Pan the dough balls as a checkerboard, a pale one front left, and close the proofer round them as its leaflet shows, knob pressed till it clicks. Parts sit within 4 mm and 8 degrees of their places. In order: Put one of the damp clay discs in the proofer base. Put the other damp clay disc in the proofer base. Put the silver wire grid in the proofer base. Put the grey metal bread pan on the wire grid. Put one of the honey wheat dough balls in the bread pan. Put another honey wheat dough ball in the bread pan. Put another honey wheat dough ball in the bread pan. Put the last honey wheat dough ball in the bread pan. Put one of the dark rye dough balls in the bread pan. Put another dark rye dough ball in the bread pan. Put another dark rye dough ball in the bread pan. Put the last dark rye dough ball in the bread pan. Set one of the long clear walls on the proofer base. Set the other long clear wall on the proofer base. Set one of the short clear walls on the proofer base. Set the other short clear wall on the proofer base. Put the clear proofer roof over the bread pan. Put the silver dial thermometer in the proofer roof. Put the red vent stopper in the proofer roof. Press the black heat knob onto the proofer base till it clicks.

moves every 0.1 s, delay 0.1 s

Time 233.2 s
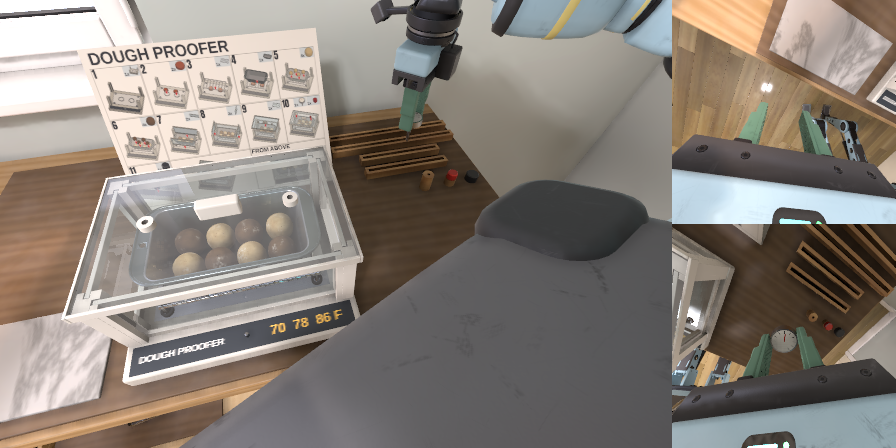C553 R528576361501600500553500585035e598531329 L367577239496600508590500543045e374538158 E464552

R453490476
R452491476500499501500
R452492476
R452493475e460486508
R452493475e459484505
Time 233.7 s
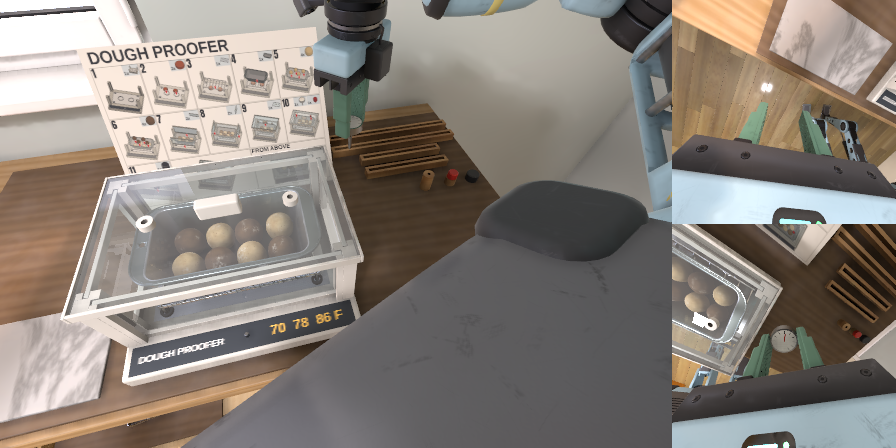C553 R501570348501600500552500585035e579522336 L367576238496600508590500543045e374538158 E464552

R453492476
R452492476
R452492476
R453492476e454490495
R452492476500500501500e454488491
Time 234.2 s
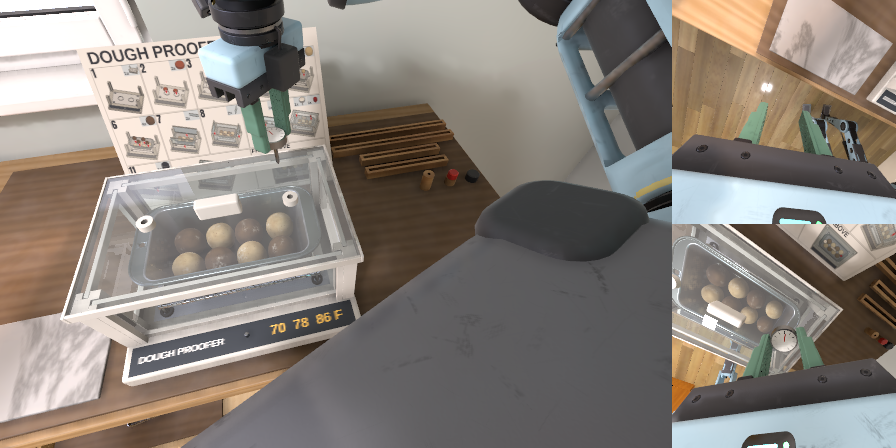C553 R475566334501600500552500585035e554516337 L367576238496600508590500543045e374538158 E464552

R452492476
R453493476
R453494476
R452494476e454496479
R456501478e458498478
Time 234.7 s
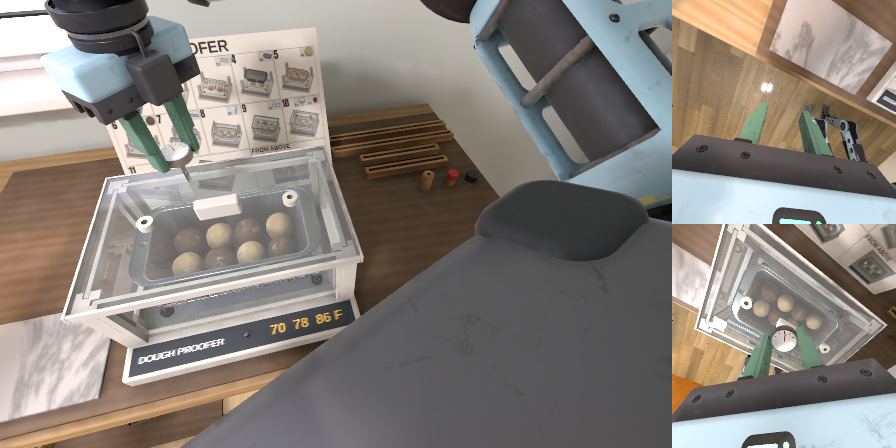C553 R448562321501600500552500585035e527512330 L367577238496600508590500543045e374538158 E464552

R462512481
R474519487
R487520494
R496514499
hold
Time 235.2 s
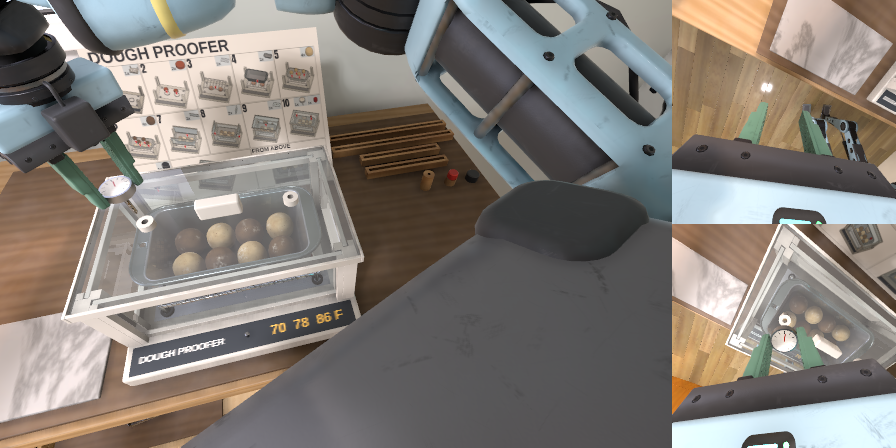C553 R433570314501600500552500585035e510515322 L367577238496600508590500543045e374538158 E464552

hold
R500500500
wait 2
R500501500
R500503500
R500505500
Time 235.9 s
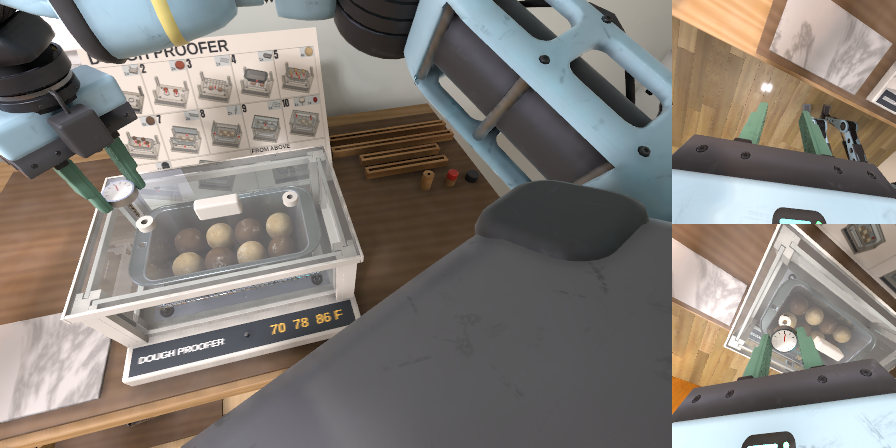C553 R433571314500600500552500585035e510516323 L367577238496600508590500543045e374538158 E464552

R500506501
R500506501
R500506500
R500506500
R500505500
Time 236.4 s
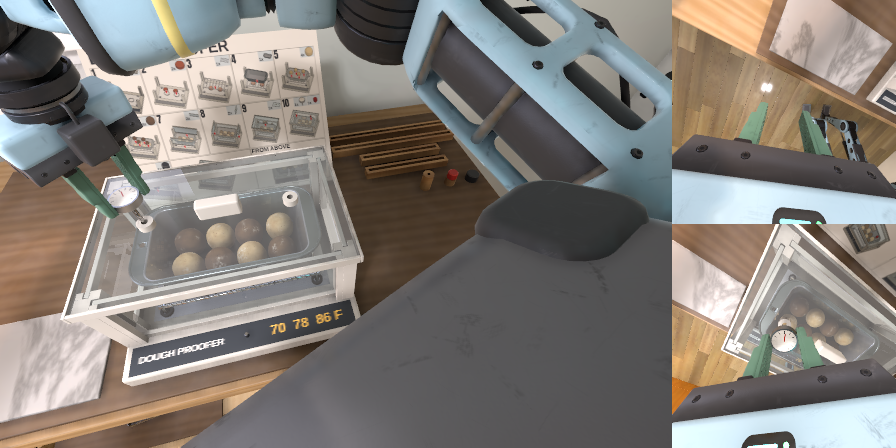C553 R433574314500600500552500585035e510518323 L367577238496600508590500543045e374538158 E464552

R500505500
R500505500
R500506500
R500506500
R500506500
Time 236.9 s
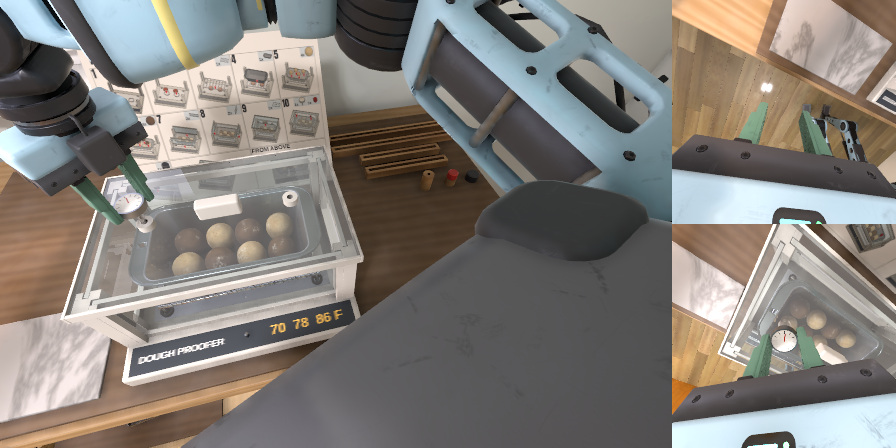C553 R433576314500600500552500585035e510519324 L367577238496600508590500543045e374538158 E464552

R500505500
R500505500
R500505500
R500506500e499499500
R500506500
